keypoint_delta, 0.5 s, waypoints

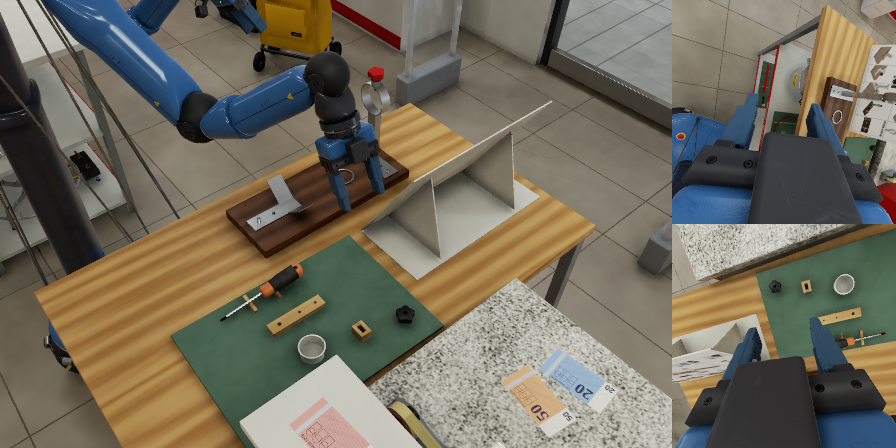R 38 767 812, 26 92 -29, -84 7 -54, 62. L -220 811 1498, 58 82 0, 59 -42 -69, 62. Base. Camera 1073, -1 72 69, 100 1 0

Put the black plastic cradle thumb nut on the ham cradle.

R594459432485510535516499498 L499500500 B500500500
